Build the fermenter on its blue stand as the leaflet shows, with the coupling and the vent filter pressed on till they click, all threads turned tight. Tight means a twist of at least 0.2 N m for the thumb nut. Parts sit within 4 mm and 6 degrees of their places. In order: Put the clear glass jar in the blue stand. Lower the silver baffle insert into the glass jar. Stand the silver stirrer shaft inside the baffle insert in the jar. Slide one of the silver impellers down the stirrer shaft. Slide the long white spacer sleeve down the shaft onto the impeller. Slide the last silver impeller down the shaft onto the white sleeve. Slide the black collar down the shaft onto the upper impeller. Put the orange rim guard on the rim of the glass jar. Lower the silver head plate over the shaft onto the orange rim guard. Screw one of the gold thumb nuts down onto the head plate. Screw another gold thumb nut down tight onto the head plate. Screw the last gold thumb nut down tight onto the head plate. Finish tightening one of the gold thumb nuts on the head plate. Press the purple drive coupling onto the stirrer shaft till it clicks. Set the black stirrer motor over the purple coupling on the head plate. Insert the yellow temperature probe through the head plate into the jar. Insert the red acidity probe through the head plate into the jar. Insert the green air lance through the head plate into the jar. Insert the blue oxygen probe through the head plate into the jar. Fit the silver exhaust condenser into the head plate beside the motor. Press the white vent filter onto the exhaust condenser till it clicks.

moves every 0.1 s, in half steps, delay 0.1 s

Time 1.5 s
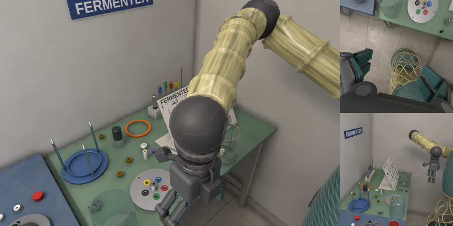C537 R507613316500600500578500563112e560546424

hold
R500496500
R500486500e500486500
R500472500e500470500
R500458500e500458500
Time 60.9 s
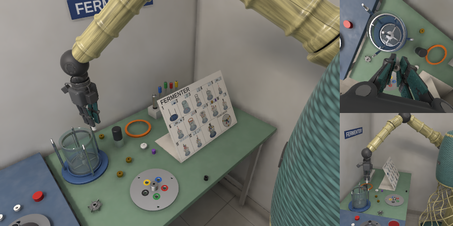C537 R417631420501600500556500583013e513501418

R418442488
R429460489
R453478490
R472488494
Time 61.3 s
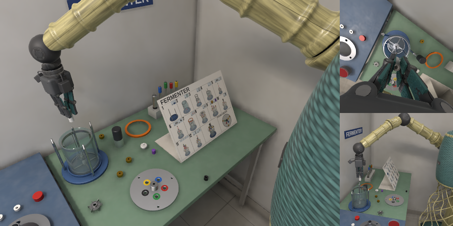C537 R401620418502600500557499582013e507506413

hold
hold
R500500500
hold
R500504500
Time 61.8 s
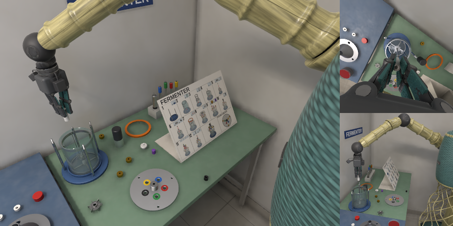C537 R398619417501600500557500582013e506508411

R504522503
R505542506
R505548506
R505542506
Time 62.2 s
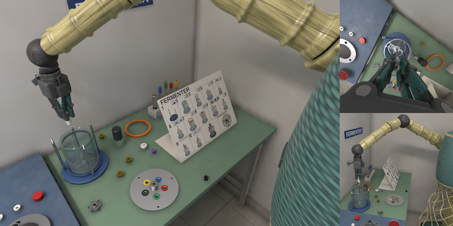C537 R399625418501600500557500582013e505511412

R504532503
R503522501
R500512500
hold
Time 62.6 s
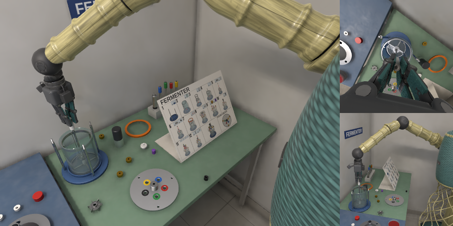C537 R399631419501600500557500582013e503514413

hold
hold
R501518497
R500540500
R500562500e490536507
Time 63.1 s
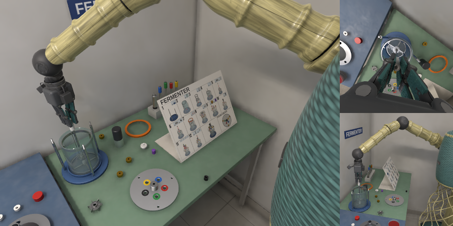C537 R399632419501600500557500582013e503515413

R499572498e489544510
R501576497
R502574499501500502500
R500566500
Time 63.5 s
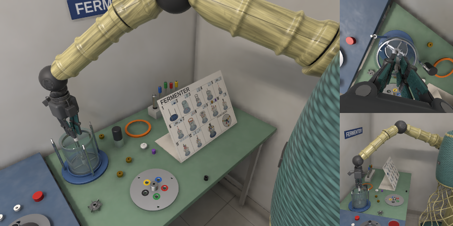C537 R400648419501600500557500582013e500525414

R500556500
R500538500
R502522499
R500508500
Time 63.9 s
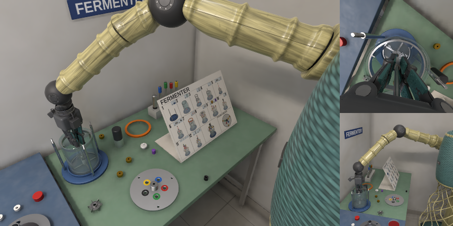C537 R399660419501600500557500582013e497533414

hold
hold
hold
R502498499500500500515
hold
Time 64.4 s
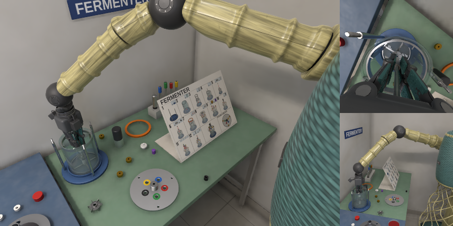C537 R399661419501600500557500582013e497534414

hold
hold
R500488500
R499466498
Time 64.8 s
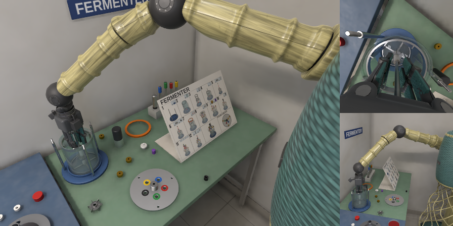C537 R400661419501600500557500582028e497533414

R499434498
R503404496
R504388496500498500500e526426503
R507392487500494500500e528430502
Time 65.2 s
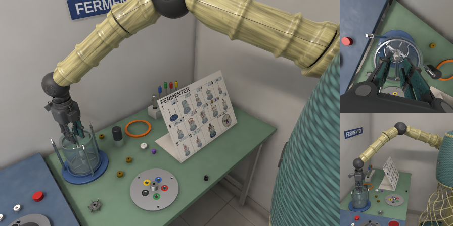C537 R400648418500600500557500582028e500524413

R513416473499488498507
R520450456499480498500
R529482434499470498517
R541508408499458498500
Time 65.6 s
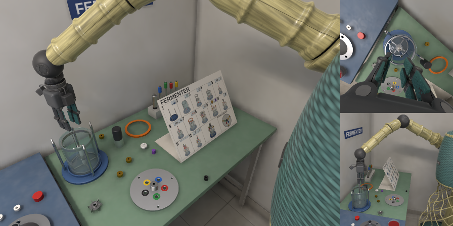C537 R402630413500600500549500587035e505510412

R548526395500452500509
R549536393500452500500e500484482
R543554407499458498505
R531576428499466498500
